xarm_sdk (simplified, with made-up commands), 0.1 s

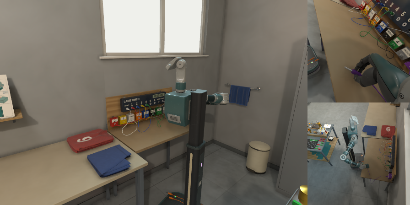R 220 -490 846, -8 8 -99, 89 46 -3, 10, tips 15 35 124, 24 59 125, 6 60 124, -10 41 57, -21 40 52. Base. Camera -601 1145 1556, 59 -76 -26, -79 -61 0
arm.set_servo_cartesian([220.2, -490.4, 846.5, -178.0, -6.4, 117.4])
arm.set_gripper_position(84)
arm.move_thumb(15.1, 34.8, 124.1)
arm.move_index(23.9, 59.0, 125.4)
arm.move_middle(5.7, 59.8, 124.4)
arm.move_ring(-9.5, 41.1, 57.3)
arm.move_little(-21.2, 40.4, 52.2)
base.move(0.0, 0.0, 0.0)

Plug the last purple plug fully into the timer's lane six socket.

arm.set_servo_cartesian([221.7, -490.3, 857.1, -177.0, -7.1, 126.7])
arm.set_gripper_position(0)
arm.move_thumb(16.9, 53.6, 117.0)
arm.move_index(21.6, 49.2, 121.4)
arm.move_middle(5.7, 50.7, 121.4)
arm.move_ring(-10.1, 41.6, 56.8)
arm.move_little(-21.0, 40.9, 51.8)
base.move(0.2, -0.1, 0.0)
